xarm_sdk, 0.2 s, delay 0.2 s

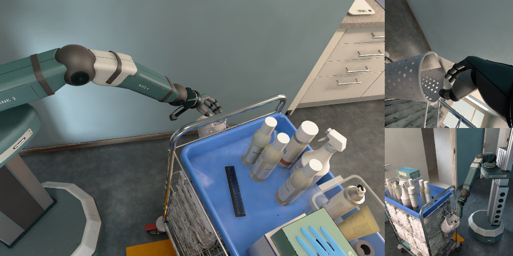R 503 657 898, 81 18 -57, -37 89 -25, 30, tips 15 24 124, 22 70 125, 4 70 125. Camera 712 -37 1798, -23 53 -82, 84 54 11
arm.set_servo_cartesian([503.2, 657.0, 898.3, -155.9, 51.7, -138.0])
arm.set_gripper_position(268)
arm.move_thumb(14.8, 24.4, 123.8)
arm.move_index(21.7, 69.8, 124.9)
arm.move_middle(3.6, 69.6, 125.1)

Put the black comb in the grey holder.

arm.set_servo_cartesian([491.2, 643.8, 957.0, -161.4, 49.4, -145.4])
arm.set_gripper_position(273)
arm.move_thumb(14.7, 24.4, 123.7)
arm.move_index(21.7, 70.5, 124.8)
arm.move_middle(3.6, 69.7, 125.0)
